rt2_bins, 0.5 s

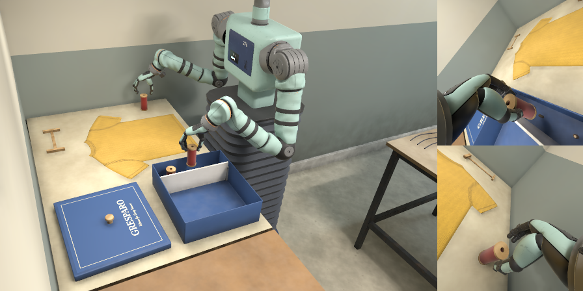R 334 -429 97, 0 0 -100, 90 -43 0, 53, tips 12 6 105, 18 72 106, 3 72 105. L 349 180 155, 1 -1 -100, -88 48 -1, 28, tips 13 -19 105, 18 -59 105, 4 -61 105. Base. Camera 846 1207 923, -43 -72 -55, -88 46 8

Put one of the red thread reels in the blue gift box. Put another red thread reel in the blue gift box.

0 128 127 111 128 128 128 85 128 128 128 128 128 128 128 128 128 127 128 97 128 128 128 215 128 128 128 128 128 128 128 128 128 128 128 128
